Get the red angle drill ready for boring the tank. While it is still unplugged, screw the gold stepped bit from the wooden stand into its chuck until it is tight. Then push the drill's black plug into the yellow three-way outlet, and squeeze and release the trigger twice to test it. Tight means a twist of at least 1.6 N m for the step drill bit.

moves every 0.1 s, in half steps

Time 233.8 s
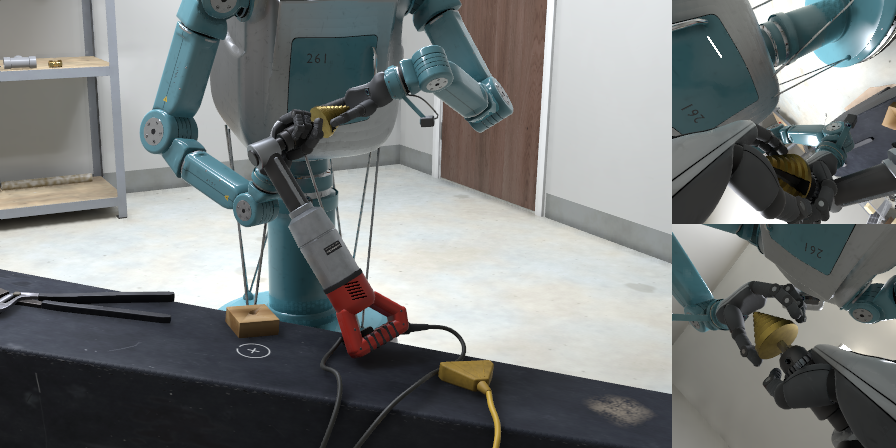C516 R489570674554454430490413549000t541559604i520540582m505537579e414585735 L495573694422534447550484415065t515493624i521413626m504414625e579573752

Lt500495500i500504500m500505500
Lt500496500i500504500m500505500
Rt493514493 Lt500501500i500505500m500505500
Lt500501500i500505500m500499500
Lt500499500i500500499m501500500
Lt501475497i500513499m500507499
Lt504453487i499527494m500516496
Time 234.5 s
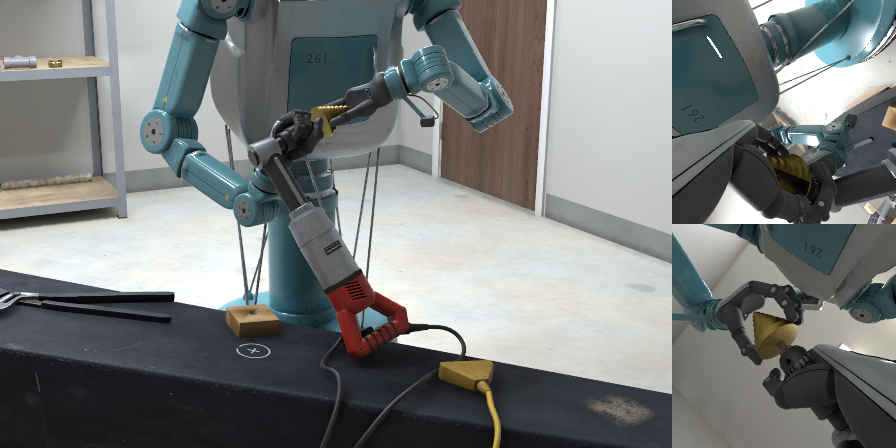C516 R489570674554454430490413549000t541559604i520540582m505537579e414585735 L495573694422534447550484415056t515490624i521419625m504418625e579573752

Lt506441475i499538488m500522494
hold
L499500501499500499500t507441474i498540487m501525493
Ri501505468 L499498501493502496500
L499498501489504494500t508442473
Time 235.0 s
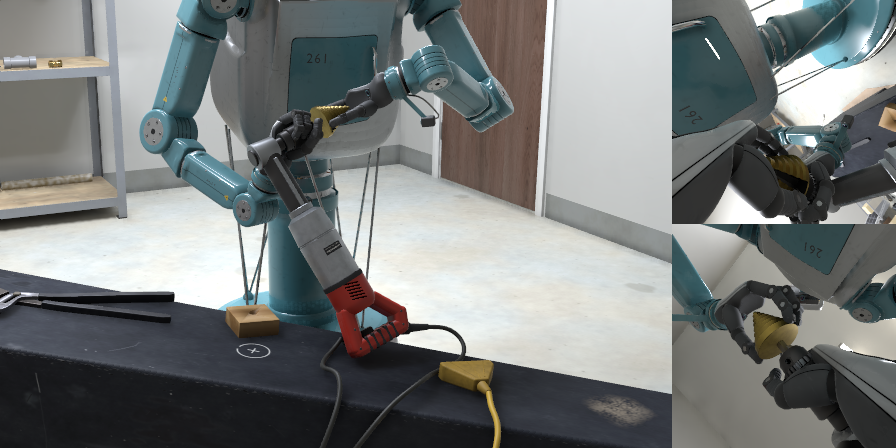C516 R488570674555455430490413549000t541559604i520540582m505537579e414585735 L496573693423535447549481415053t514487625i518420625m503419625e580573752

L499496501489506494500
L499496501492506494500
L499496501490504493500
L499496501489504494500
L499498501489506494500t502442473m502523493
